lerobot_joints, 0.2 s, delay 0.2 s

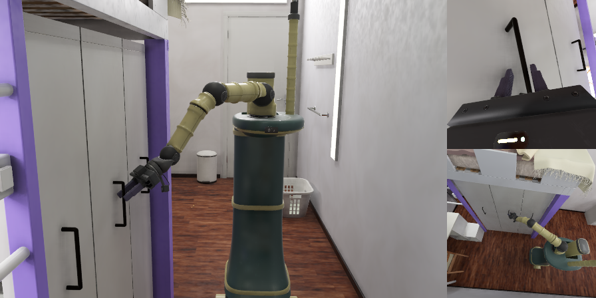R joints 31 81 -12 61 14 -21 4, 683 -504 951, 60 -62 -51, 72 69 1, 36. Torso joints 852. Camera 1954 -116 1381, -98 -4 -20, -4 100 1
{"j1.pos": 31.4, "j2.pos": 81.4, "j3.pos": -11.6, "j4.pos": 61.2, "j5.pos": 13.8, "j6.pos": -20.6, "j7.pos": 4.1, "grip.pos": 33, "t1.pos": 852.0}

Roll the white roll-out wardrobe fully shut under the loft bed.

{"j1.pos": 28.8, "j2.pos": 72.4, "j3.pos": -10.6, "j4.pos": 79.8, "j5.pos": 13.1, "j6.pos": -30.0, "j7.pos": 5.1, "grip.pos": 49, "t1.pos": 852.0}
